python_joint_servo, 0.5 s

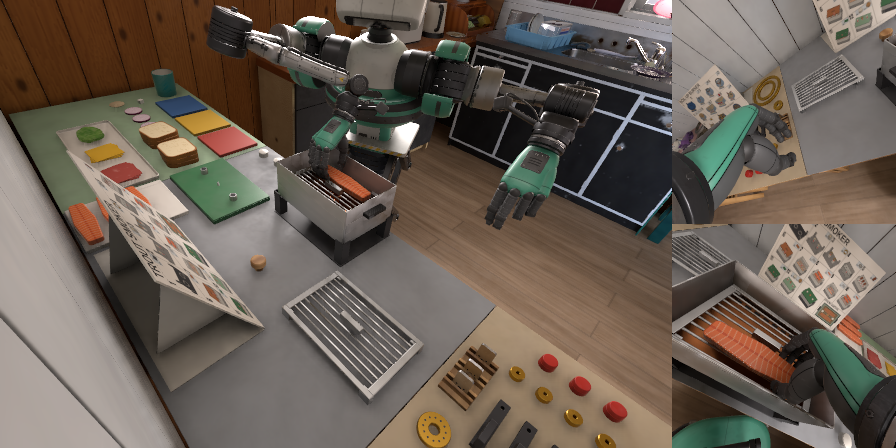R joints 118 20 -103 135 70 -95 138, 344 4 130, 3 10 -99, 92 -38 -1, 34, tips 15 22 124, 21 72 125, 4 70 125, -12 68 122, -28 68 109. L joints 120 90 -94 108 93 -70 3, 481 401 232, -1 0 -100, -97 26 1, 24, tips 15 -28 125, 23 -67 125, 6 -67 125, -10 -40 66, -21 -40 59. Torso joints 228. Base. Camera 1095 291 638, -72 -25 -65, -39 92 7
right.servo_j([2.062, 0.354, -1.798, 2.349, 1.227, -1.663, 2.413])
right.gripper.move(0.034)
right.move_thumb(0.015, 0.022, 0.124)
right.move_index(0.021, 0.072, 0.125)
right.move_middle(0.004, 0.070, 0.125)
right.move_ring(-0.012, 0.068, 0.122)
right.move_little(-0.028, 0.068, 0.109)
left.servo_j([2.087, 1.578, -1.643, 1.883, 1.632, -1.218, 0.061])
left.gripper.move(0.024)
left.move_thumb(0.015, -0.028, 0.125)
left.move_index(0.023, -0.067, 0.125)
left.move_middle(0.006, -0.067, 0.125)
left.move_ring(-0.010, -0.040, 0.066)
left.move_little(-0.021, -0.040, 0.059)
torso.move(0.228)
base.move(0.000, 0.000, 0.000)

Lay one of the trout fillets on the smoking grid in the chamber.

right.servo_j([2.060, 0.403, -1.759, 2.339, 1.278, -1.635, 2.347])
right.gripper.move(0.044)
right.move_thumb(0.015, 0.016, 0.124)
right.move_index(0.021, 0.077, 0.125)
right.move_middle(0.004, 0.076, 0.125)
right.move_ring(-0.012, 0.075, 0.122)
right.move_little(-0.028, 0.076, 0.109)
left.gripper.move(0.023)
